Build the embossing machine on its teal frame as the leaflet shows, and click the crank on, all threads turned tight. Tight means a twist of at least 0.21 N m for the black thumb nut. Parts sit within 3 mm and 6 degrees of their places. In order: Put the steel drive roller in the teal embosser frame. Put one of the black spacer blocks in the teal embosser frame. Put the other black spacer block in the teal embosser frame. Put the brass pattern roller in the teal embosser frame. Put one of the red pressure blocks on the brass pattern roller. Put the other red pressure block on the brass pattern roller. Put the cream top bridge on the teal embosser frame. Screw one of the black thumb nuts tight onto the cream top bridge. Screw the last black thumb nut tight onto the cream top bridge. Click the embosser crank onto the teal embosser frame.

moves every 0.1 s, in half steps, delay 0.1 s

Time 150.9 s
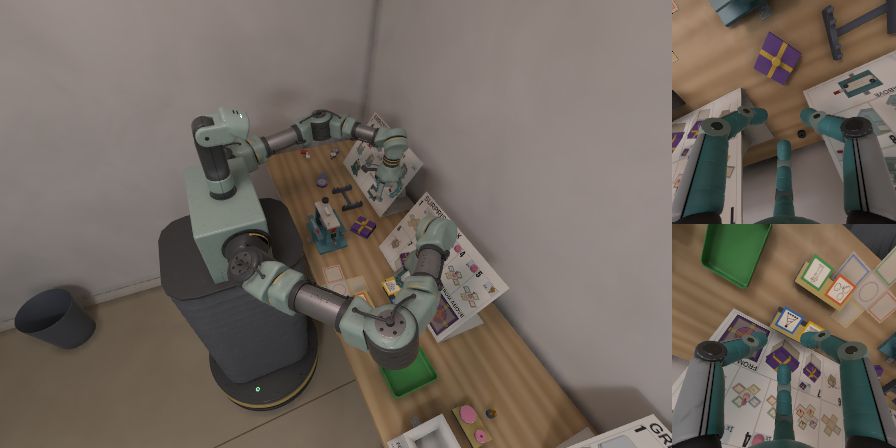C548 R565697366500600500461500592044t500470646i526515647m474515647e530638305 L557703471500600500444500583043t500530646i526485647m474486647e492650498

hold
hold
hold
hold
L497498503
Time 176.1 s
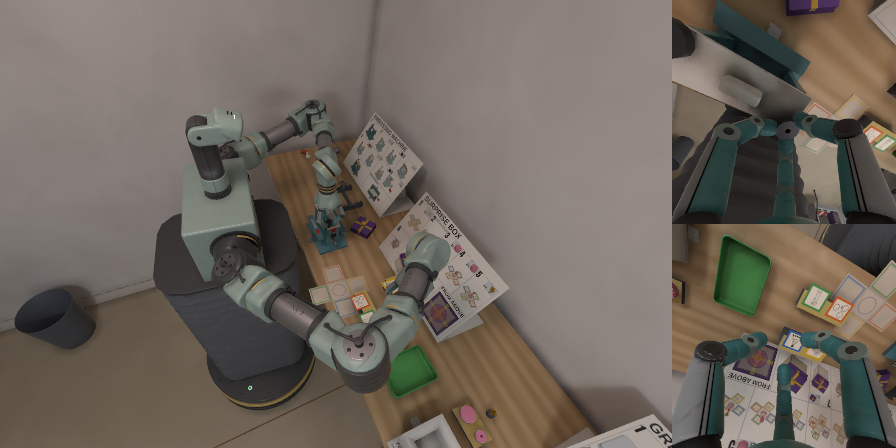C548 R557697353500600500471500596044t500470646i526515647m474515647e516638295 L502713441503600492594495467018t500520645i509489642m484493645e485646513

L499500502501640502500
L499500502500640500500
L499502502500640500500
L499500502501640502500
L498500501501638502500
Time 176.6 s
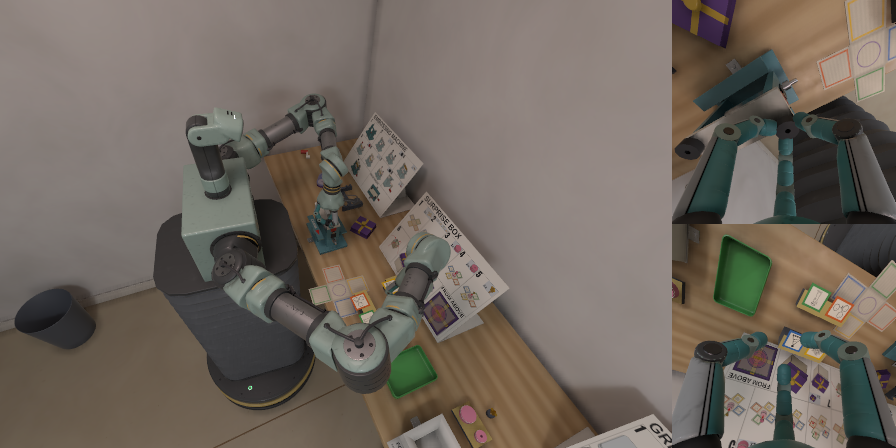C548 R558697353500600500471500596044t500470646i526515647m474515647e516638295 L503713442496600494530495405018t500520645i509489642m484493645e485641511

L496500501501638502500t500469482i474523477m534519472
L496502501501640502500
L496502501502640501500
L496502499502640501500
L494502500502640501500
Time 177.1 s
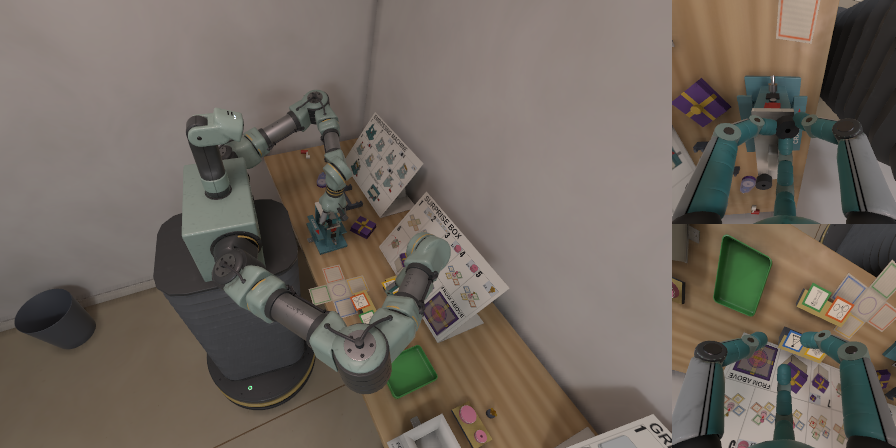C548 R558697352500600500471500596044t500470646i526515647m474515647e516638295 L504713441492600502427496432018t500521646i509489642m484494645e488633504

L494502500501640502500
L492502502501640502500i473523475
L492502502501638502500
L492502502502638501500
L492502502502632499500
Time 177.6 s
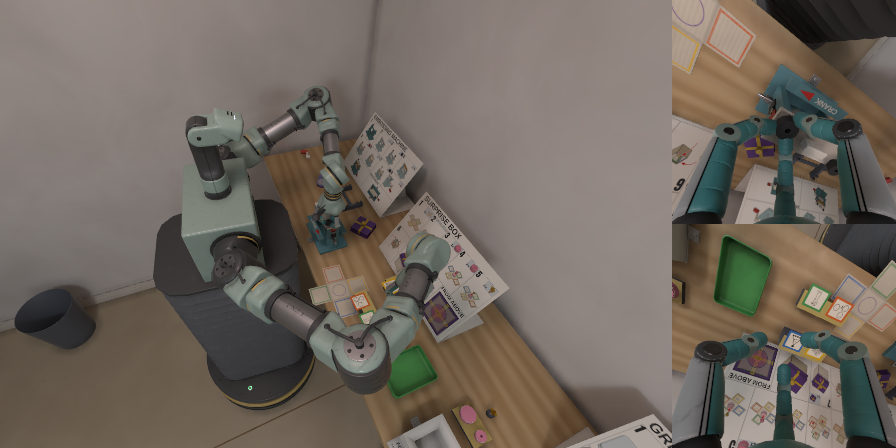C548 R558697352500600500471500596044t500470646i526515647m474515647e516638296 L504713441498600508404496527018t500520645i509489642m484493645e489628499

L493502504502594499500
L493502506500550500500
L495502506
hold
hold
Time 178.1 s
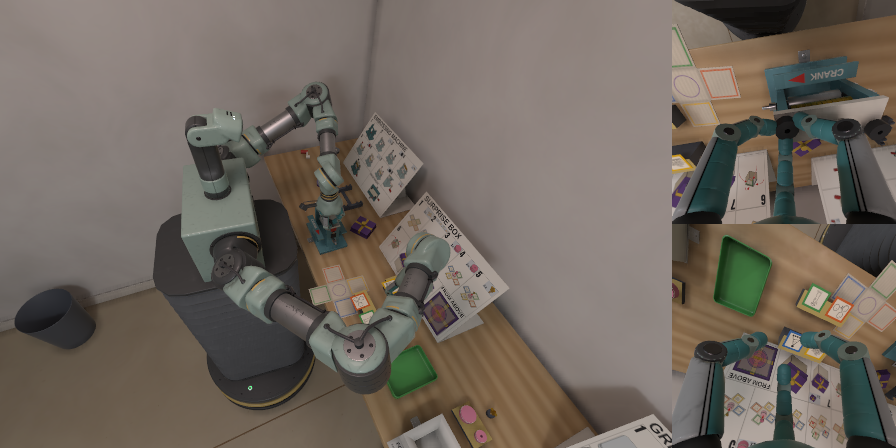C548 R557697352500600500471500596044t500470646i526515647m474515647e516638296 L503713440503600509430496572018t500520645i509489642m484493645e488625498

L495498506t500476487i479520482m527516480
L495496506500496500500t500492497i492507496m510506495
Lt500501500i500500501m499500500
L497496505500486500500t500502500i501499500m499499500
L497498505500448500500t500503500i502499500m498499500
L497498505500406500500
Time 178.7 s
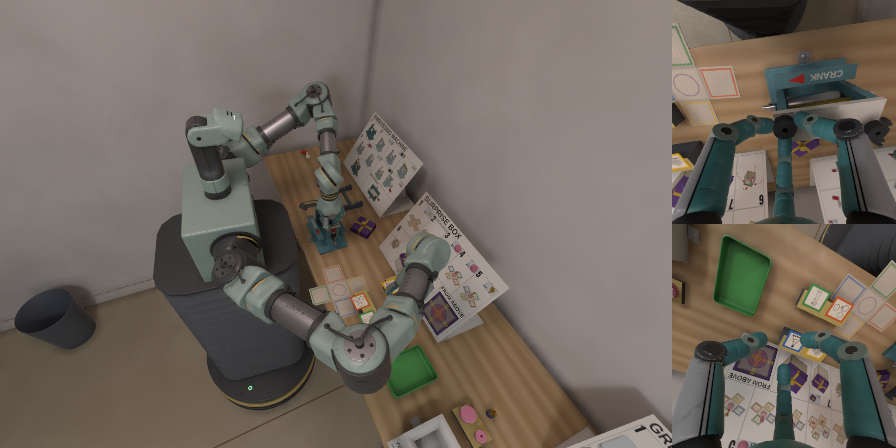C548 R557697353500600500471500596044t500470646i526515647m474515647e516638296 L503713441502600509424495565025t500522646i513486644m482491646e488626498

L497498505498372499500t500501500i499501499
L497498505497362497500i498501498
L498498507494360495500i496501498
L497498505494360495500i494501497e493526527
L495496506496360495500i495502497
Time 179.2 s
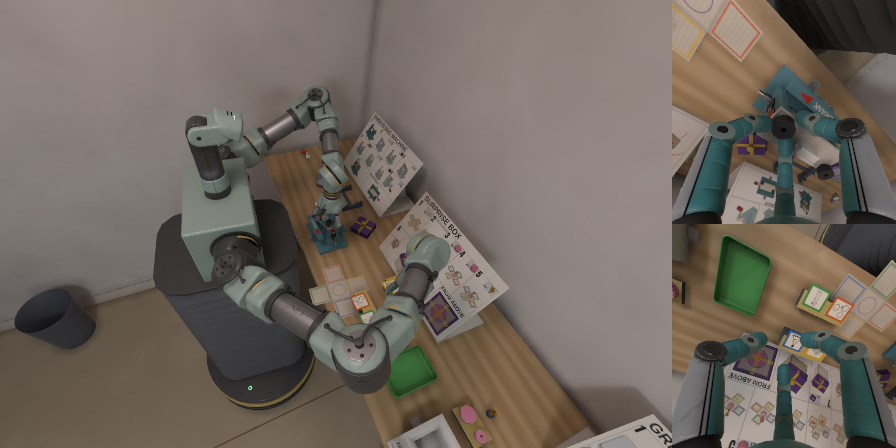C548 R558697353500600500471500596044t500470646i526515647m474515647e516638296 L503713441496600504403498474027t500523646i514486644m481491646e488631503

L494496502496360495500i495502497
L492496502498360494500i494502497
L494498502500360492500
L494498502502360491500i495502498
L494498500502360493500
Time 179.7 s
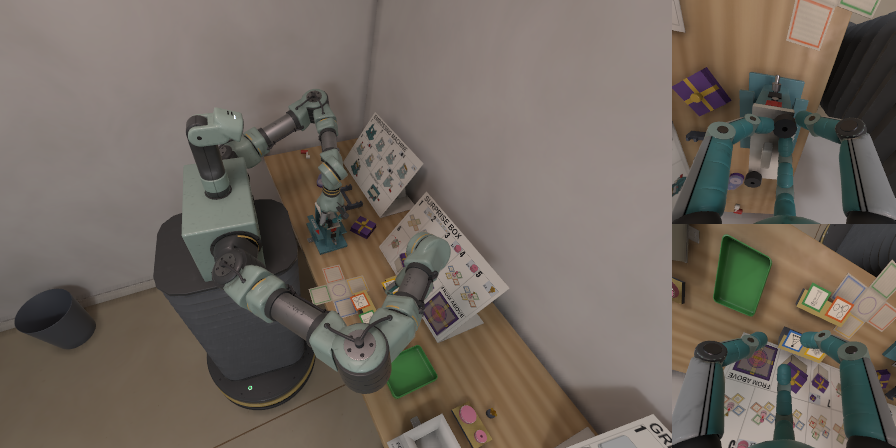C548 R558697353500600500471500596044t500470646i526515647m474515647e516638295 L503713441499600500473500404026t500524646i513487642m481491646e487636507

L494498500501360496500
L496498499499360498500
L496498501499358498500i496503499
L496498499499360498500
L496498499499360498500
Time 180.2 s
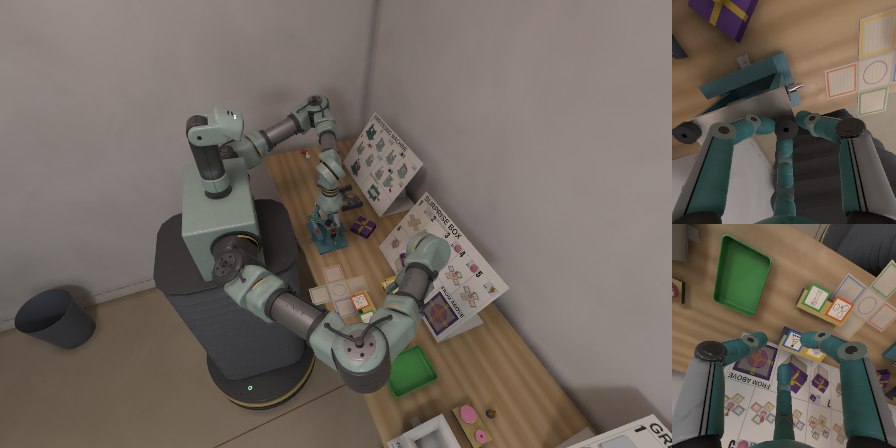C548 R558697353500600500471500596044t500470646i526515647m474515647e516638295 L503713441500600500570500428025t500524646i511487642m481491646e488642509

L498498499499360498500
L498498499499360498500
L498498499500360500500i496500498
L498498499499360498500m501501499
L499496498499360498500i496500498
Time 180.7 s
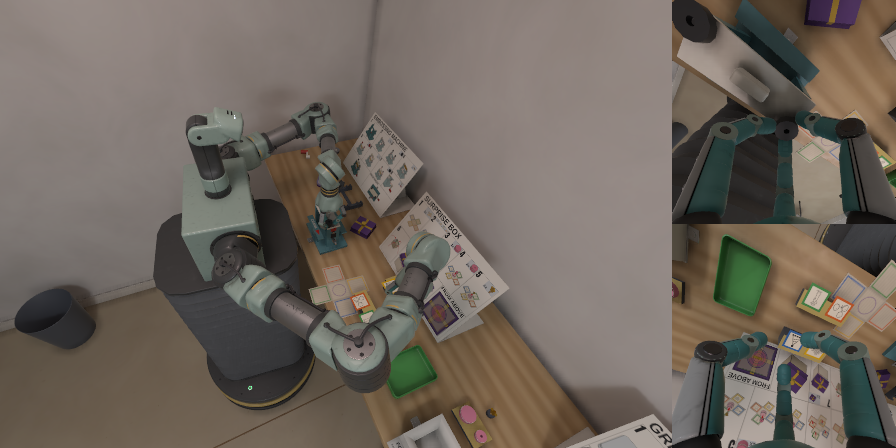C548 R557697353500600500471500596044t500470646i526515647m474515647e516638295 L502713441500600501597500523025t500524646i511487642m480490646e489649509

L500498500499360498500
L500498500498358499500m501502499
L501498502498358499500m501502499
L499498502499358498500
L499498502499360498500i497501499m501503499
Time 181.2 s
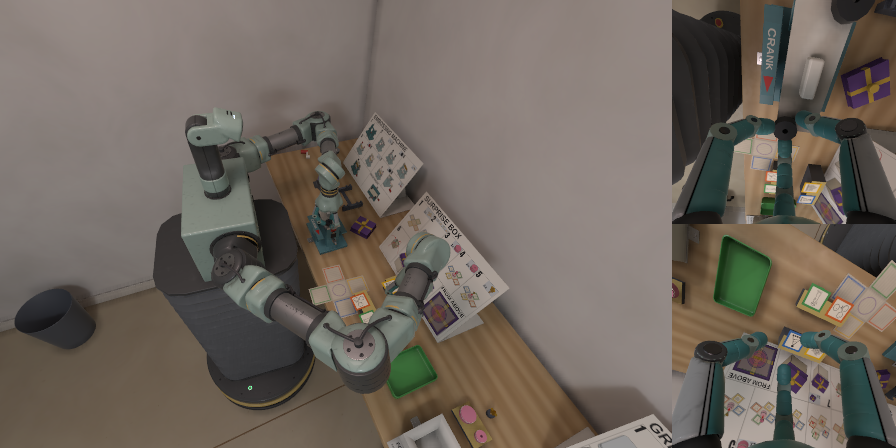C548 R557697353500600500471500596044t500470646i526515647m474515647e516638295 L502713441500600500529500596026t500524646i512487643m480490645e489658510

L500498500499368498500m502503499
L500498500499406498500
L501498502500450500500i494500498
hold
Lm503503499
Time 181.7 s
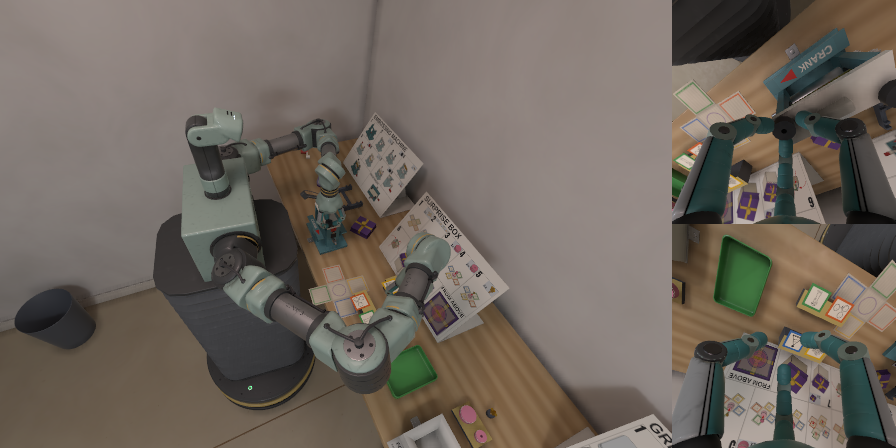C548 R558697352500600500471500596044t500470646i526515647m474515647e516638295 L503713441501600501468500595027t500524646i513486643m480491645e490663509

Li494501497
Lt500498501i506502503m500497501
L499498502500502500500t500497501i508502503m499496501
Lt500496501
L496498501500504500500t500495500i504500501
L496498501500514500500t500493497i492506497m510505497
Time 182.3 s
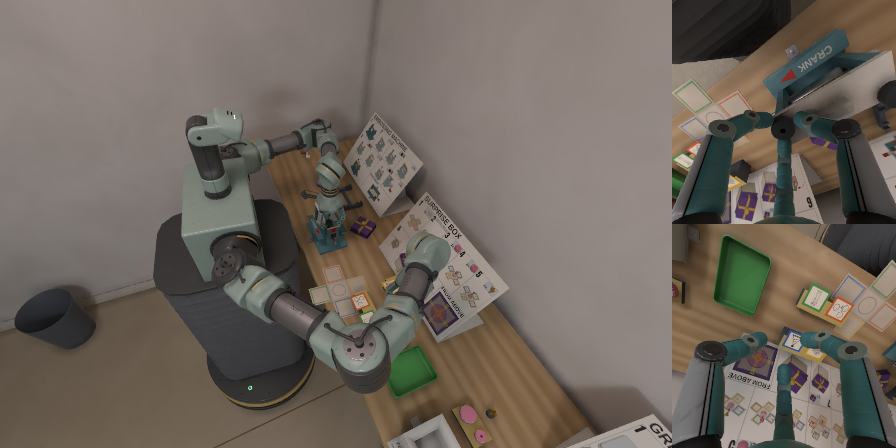C548 R558697353500600500471500596044t500470646i526515647m474515647e516638295 L503713441500600501468500595028t500521647i519488646m480489646e490663509

L496498501500552500500t500498500i498501501m502501501
L496498501500594500500t500501500i498502501m499499501
L496498501500626500500t500489495i489507494m513507493
L496498501500638500500t500478488i475515483m527515482
L498498501500640500500t500471482i469518475m534519474
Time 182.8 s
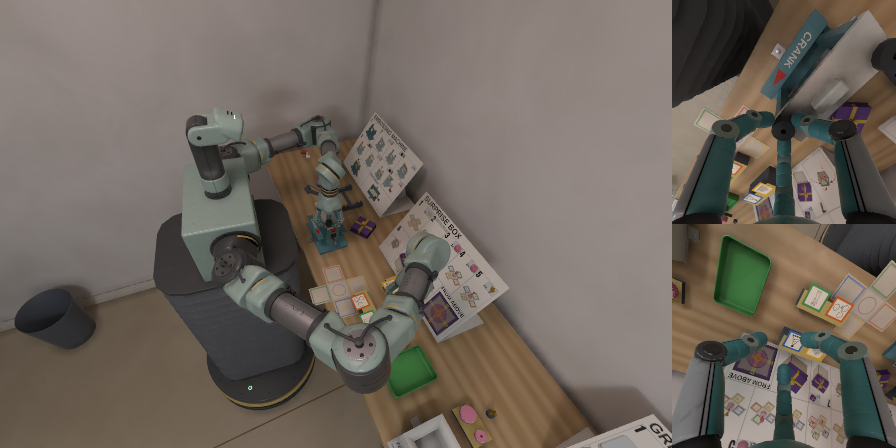C548 R557697353500600500471500596044t500470646i526515647m474515647e516638295 L503713441501600500522499598021t500517646i516491645m482490646e489658510

L498496501500640500500t500477487i477514484m527515482
L498496499501640502500t500476486i476514483m529516480
L496496499502640501500t500474483i472516479m532518476
L496496499502640501500t500471481i469517475m535520472
L494496500500640500500
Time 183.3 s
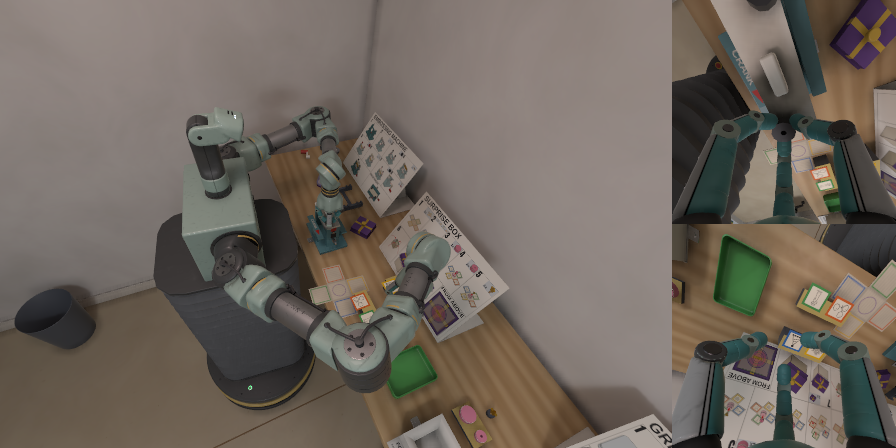C548 R558697353500600500471500596044t500470646i526515647m474515647e516638295 L503713441501600501595499531019t500516645i515492644m482490645e489649509

L494496500501640502500
L492496500501640502500
L492496500501640502500
L490496501501640502500
L490496503501640502500
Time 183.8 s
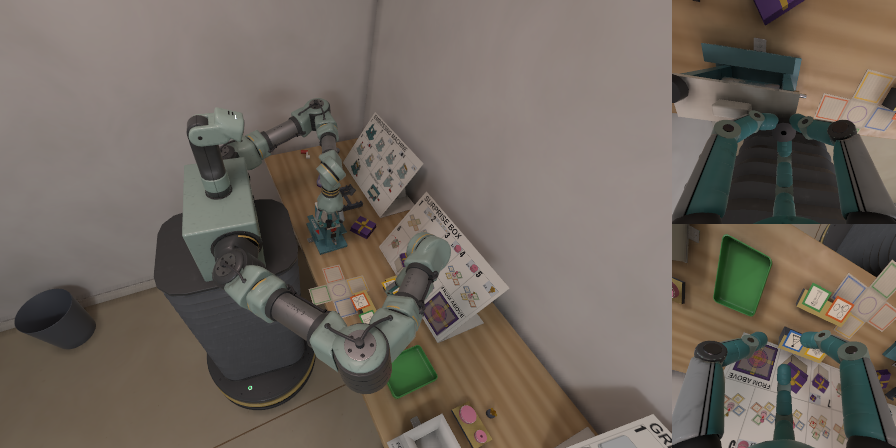C548 R558697353500600500471500596044t500470646i526515647m474515647e516638295 L504713441501600500582500442019t500516645i515492644m482491645e488643508

L490496503502642501500
L491496505502642501500m534521473
L491496505502640501500
L492496507501640502500
L492496507501640502500
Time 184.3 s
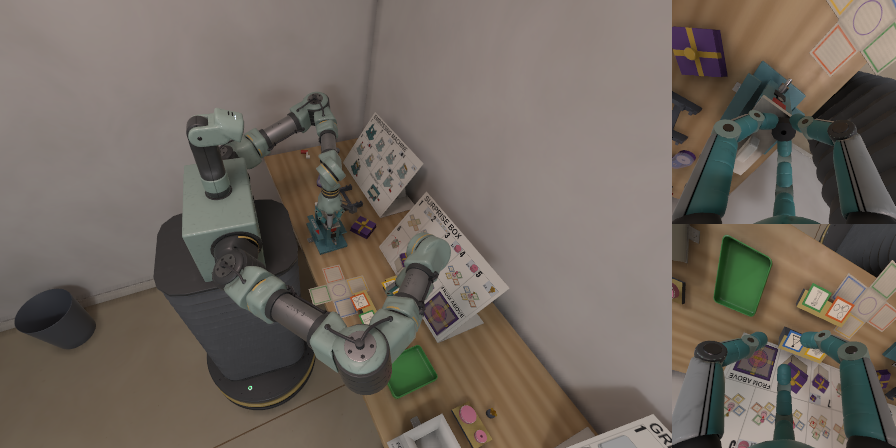C548 R558697352500600500471500596044t500470646i526515647m474515647e516638295 L503713440501600500481500402019t500516645i515492644m483491645e487636507

L492496507502640501500
L494496508502640499500
L494496508502640499500
L496496507502640501500
L496496507502640501500i468516475m532521474
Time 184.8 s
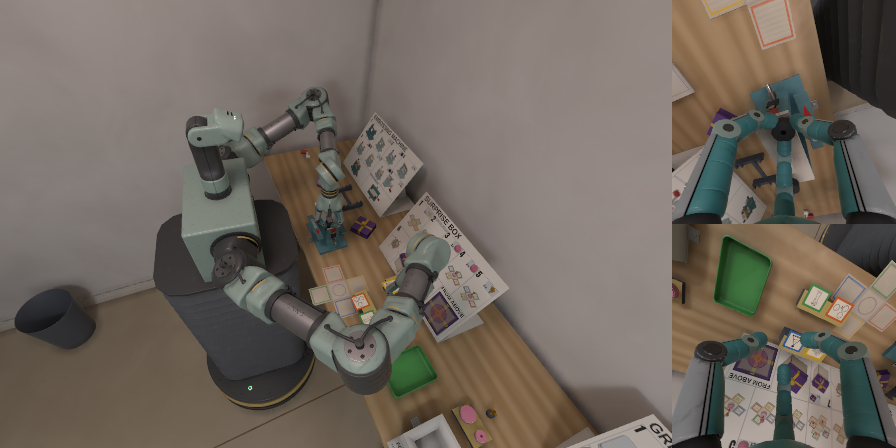C548 R557697352500600500471500596044t500470646i526515647m474515647e516638296 L503714440501600500406501467019t500516645i515492644m483490645e486631505

L498496507502638501500
L498496507500640500500
L498496507500632500500
L500496506500594500500
hold
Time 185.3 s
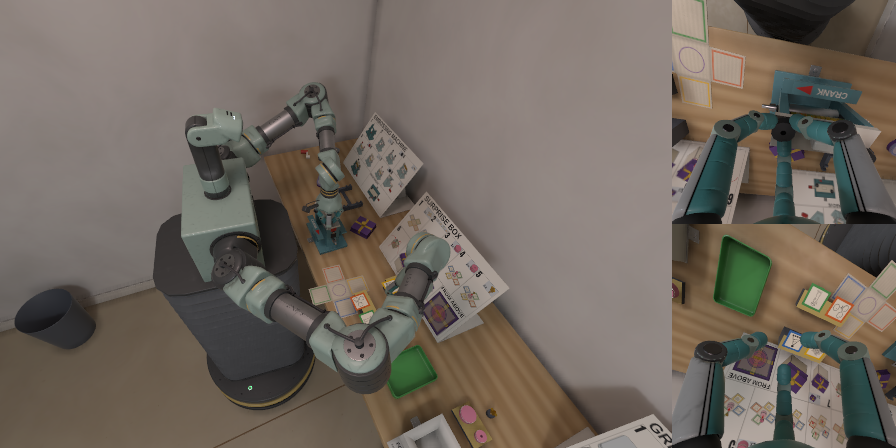C548 R557697353500600500471500596044t500470646i526515647m474515647e516638296 L502714441500600500417500555019t500515645i515492644m482490645e486628504

L501496504502514499500m533522473
hold
hold
Lt500478487i475513483m526518482
L499496504499496498500t500492496i491505495m510507495
L499496504499494498500t500501500i501500500m499500500
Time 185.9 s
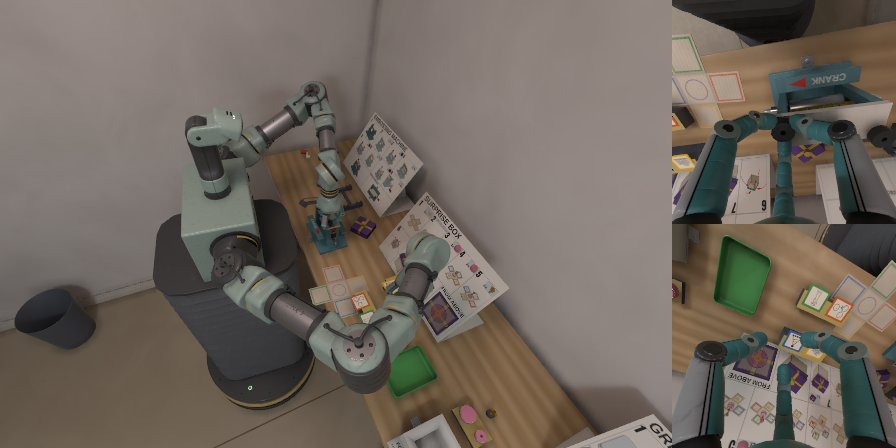C548 R557697353500600500471500596044t500470646i526515647m474515647e516638296 L502714441500600501431499572019t500515645i515491644m482490645e486627503

L499496504499486498500t500502500i501499500m499499500
L499496502500448500500t500503500i502499500m498499500
L499498502500406500500t500503500i502499500m497499500
L498498501499372498500i501499499
L499498502499362498500i500498499e504516505
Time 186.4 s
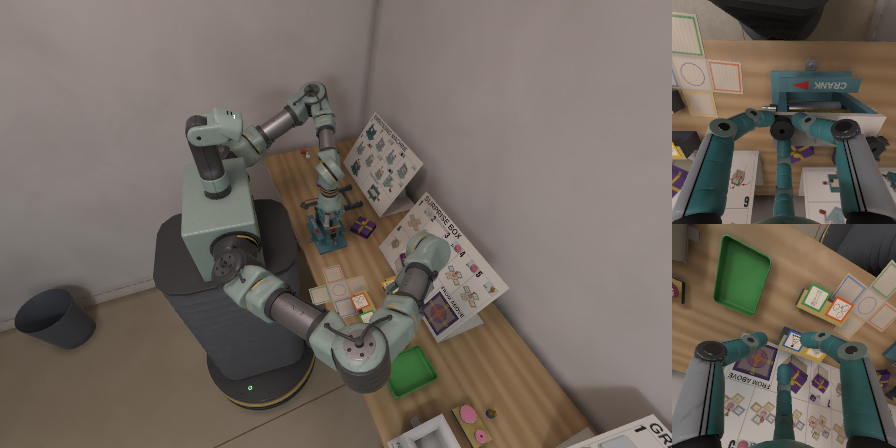C548 R558697353500600500471500596044t500470646i526515647m474515647e516638295 L503713441500600501410500544028t500520646i520490646m479488646e486629504

L498498501499360498500m501500500
L496498501499360498500
L496498501499360498500i499500500
L496498501499360498500t500503500m499500500
L498498501498360499500t500504500i501500501
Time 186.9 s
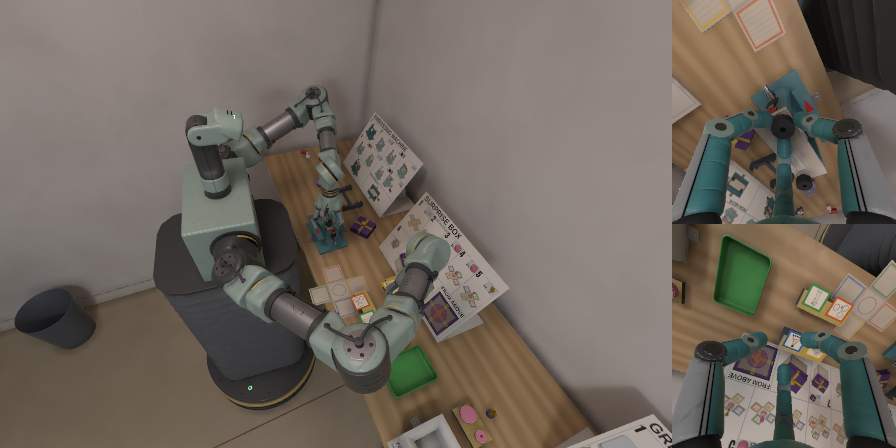C548 R557697353500600500471500596044t500470646i526515647m474515647e516638295 L503713441501600501416501446029t500521646i520488645m479488646e487633506

L498498501498360499500
L496498501498360499500m499499500
L496498501499360498500t500501501i501499501
L496498501500360500500t500501501i501499501
L498498501500360500500i501499501m500499501
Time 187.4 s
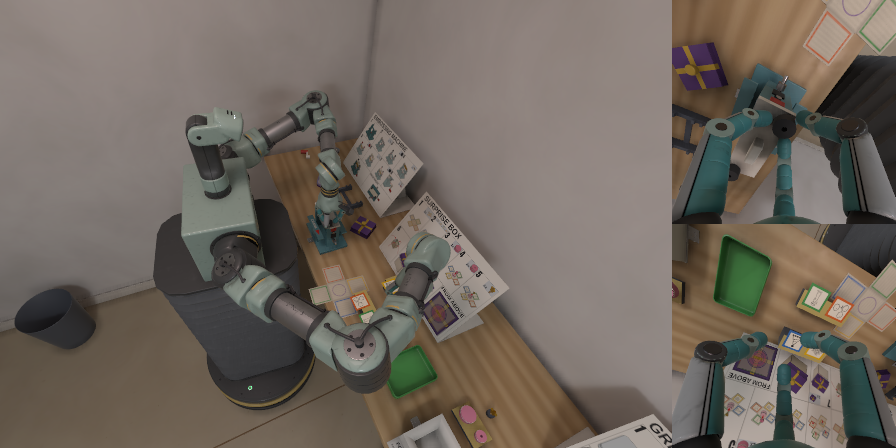C548 R557697353500600500471500596044t500470646i526515647m474515647e516638295 L503713441501600500494500400033t500525646i521488646m478488646e487637507

L498498501500360500500
L498498501499360498500i501500500
L496498501499360498500
L496498501499360498500e502524506
L497498503499360498500
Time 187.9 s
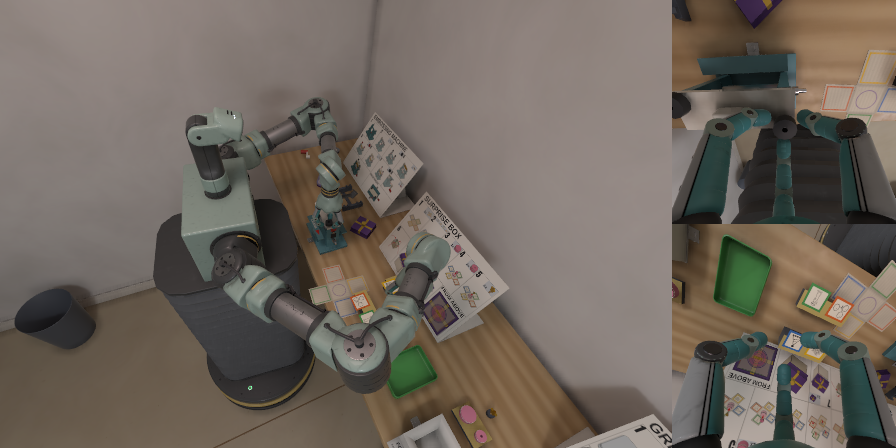C548 R558697353500600500471500596044t500470646i526515647m474515647e516638295 L503713441500600501583500444035t500526647i522487647m478487647e488644509

L497498503499360498500
L496498501499360498500
L496498501500360500500
L498498501500360500500
L498498501499360498500
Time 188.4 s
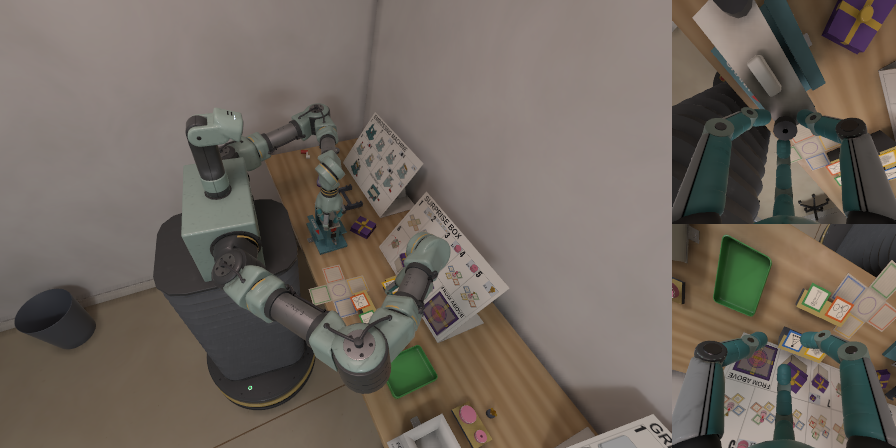C548 R557697353500600500471500596044t500470646i526515647m474515647e516638295 L503713441501600501590499543035t500526647i522487646m478487647e489650509

L498498501499360498500
L496498501499360498500
L496498501498360499500
L496498501498366499500
L498498501499406498500
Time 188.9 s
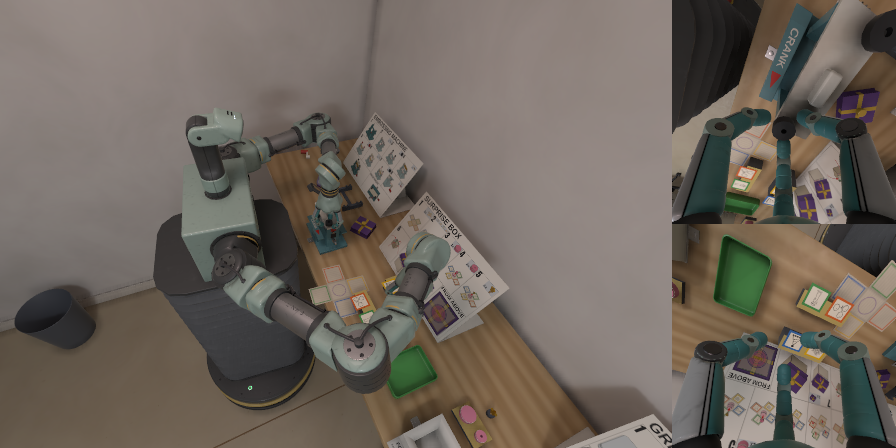C548 R557697353500600500471500596044t500470646i526515647m474515647e516638295 L503713441501600500499500600035t500526647i522487646m478487647e490661509

L498498501500450500500
L498498501
hold
hold
L497498503500502500500t500495500i496502500m505503500
hold
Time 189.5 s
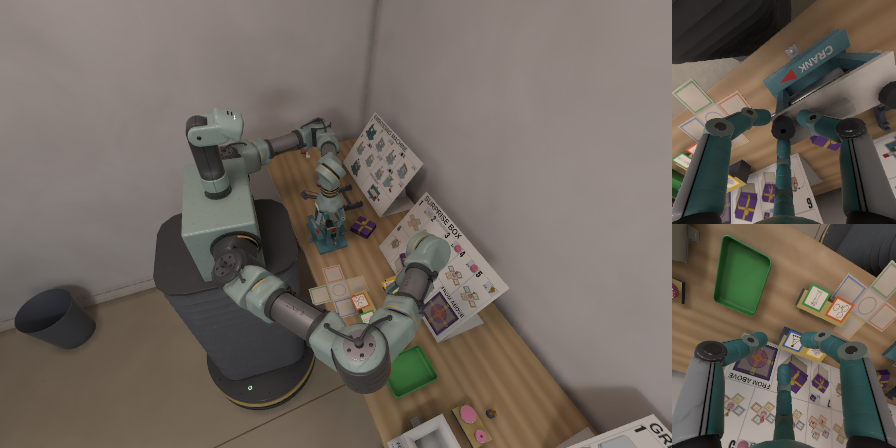C548 R557697353500600500471500596044t500470646i526515647m474515647e516638295 L503713441500600501468500595035t500525647i522487646m478487647e490662509

L496498501500504500500t500495500i496502500m505503500
L498498501500514500500t500495500i496502500m501501499
L496498501500552500500i496502500
L496498501500594500500t500497498i496502498m506504497
L496498501500624500500t500490495i487508493m517509492
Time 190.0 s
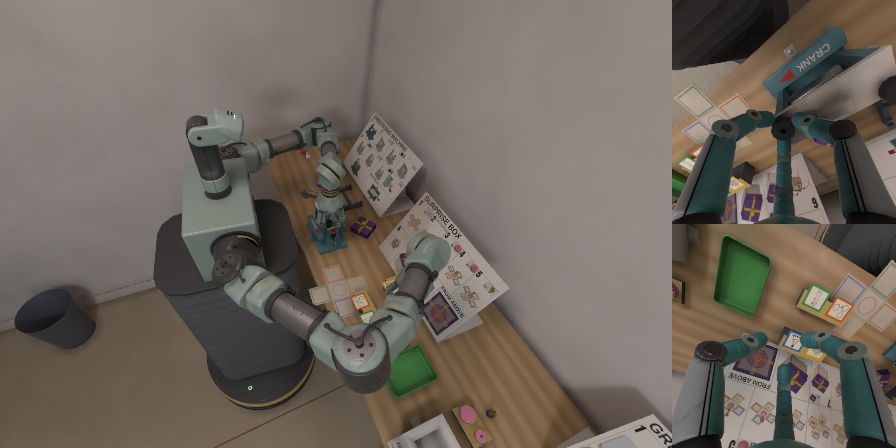C548 R558697353500600500471500596044t500470646i526515647m474515647e516638295 L503713441500600501484499599024t500518647i517489647m481489647e490660509

L498498501500636500500t500483491i480514487m525513486
L497498503500640500500t500481490i478515485m526514484
L497496503500640500500m526514484
L497496503500640500500
L496496501502640501500t500479488i476516483m528515481
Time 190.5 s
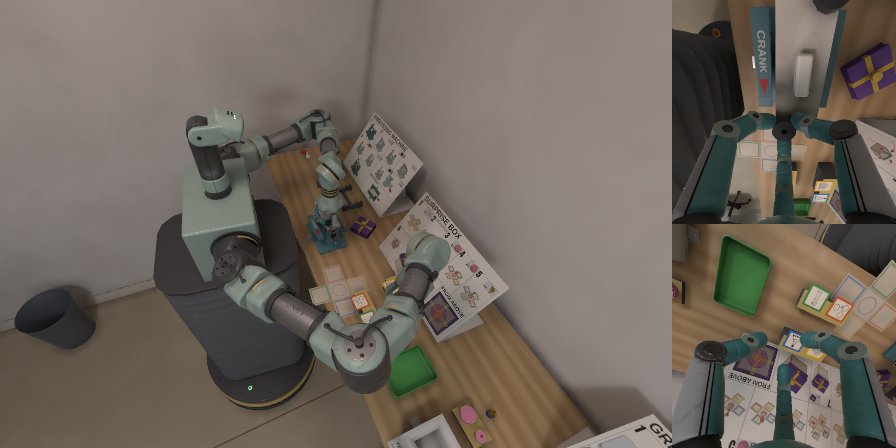C548 R558697353500600500471500596044t500470646i526515647m474515647e516638295 L503714441501600500574499567020t500518646i515490645m483491646e489652510

L496496501502640501500t500476486i473518480m531517478
L496496501502640499500t500474484i471520477m534518475
L496496501500640500500m533518475
L495496504500640500500m532518476
L495496504501640502500t500477487i475518481m529517480
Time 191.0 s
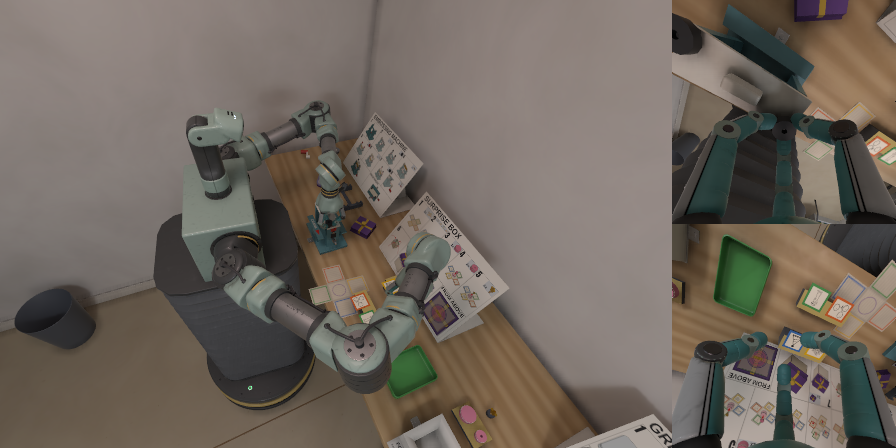C548 R558697353500600500471500596044t500470646i526515647m474515647e516638295 L503714441501600500595499470020t500518646i515491645m484491646e488644509

L495496504501640502500t500474485i472519478m531518477
L494496502502640501500t500474484
L494496502500642500500
L494496502502642499500i472519478
L495496504501640502500
